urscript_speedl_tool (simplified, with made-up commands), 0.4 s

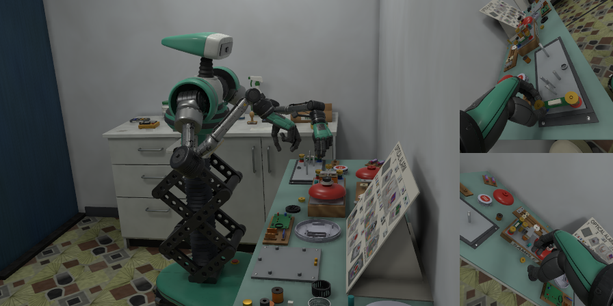R 167 455 1609, 0 100 0, 99 0 -15, 29, tips 15 25 124, 24 69 125, 7 70 126, -10 40 66, -22 39 60. L 354 604 1991, 0 100 0, -7 0 100, 14, tips 23 -33 123, 23 -63 125, 5 -60 124, -10 -40 60, -21 -40 54. Base. Camera 648, -2 28 96, 100 7 0

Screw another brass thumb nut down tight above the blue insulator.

right: speedl(in_tool([0.000, 0.000, 0.000, 0.00, 0.00, 0.00]), a=5)
right: rq_move(176)
right: set_thumb([0.000, 0.000, 0.000])
right: set_index([0.000, 0.000, 0.000])
right: set_middle([0.000, 0.000, 0.000])
right: set_ring([0.000, 0.000, 0.000])
right: set_little([0.000, 0.000, 0.000])
left: speedl(in_tool([-0.005, -0.007, 0.000, 0.01, 0.02, 1.32]), a=5)
left: rq_move(254)
left: set_thumb([-0.010, -0.001, 0.000])
left: set_index([0.000, 0.000, 0.000])
left: set_middle([0.002, -0.003, 0.004])
left: set_ring([0.000, -0.003, -0.004])
left: set_little([-0.001, -0.003, -0.006])
set_base([0.000, 0.000, 0.000])
